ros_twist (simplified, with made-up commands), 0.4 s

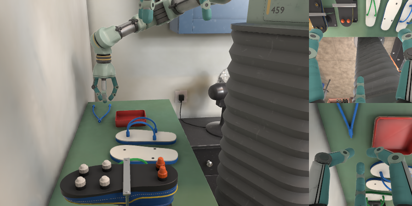R 353 -597 897, 4 2 -100, -50 86 0, 28, tips 0 -22 147, 19 11 146, -19 11 147. L 446 -81 1242, 0 0 -100, 0 -100 0, 142, tips 0 82 147, 71 -41 147, -71 -41 147. Base. Camera 774 336 1257, -55 -76 -36, -81 59 0

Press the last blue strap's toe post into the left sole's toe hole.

right_twist: {linear: {x: 0.025, y: -0.042, z: -0.092}, angular: {x: -0.04, y: 0.05, z: 0.57}}
right_gripper: {position: 0.028}
right_thumb: {thumb_x: 0.000, thumb_y: 0.000, thumb_z: 0.000}
right_index: {index_x: 0.000, index_y: 0.000, index_z: 0.000}
right_middle: {middle_x: 0.000, middle_y: 0.000, middle_z: 0.000}
left_twist: {linear: {x: 0.000, y: 0.000, z: 0.000}, angular: {x: 0.00, y: 0.00, z: 0.00}}
left_gripper: {position: 0.142}
left_thumb: {thumb_x: 0.000, thumb_y: 0.000, thumb_z: 0.000}
left_index: {index_x: 0.000, index_y: 0.000, index_z: 0.000}
left_middle: {middle_x: 0.000, middle_y: 0.000, middle_z: 0.000}
cmd_vel: {linear: {x: 0.000, y: 0.000}, angular: {z: 0.000}}
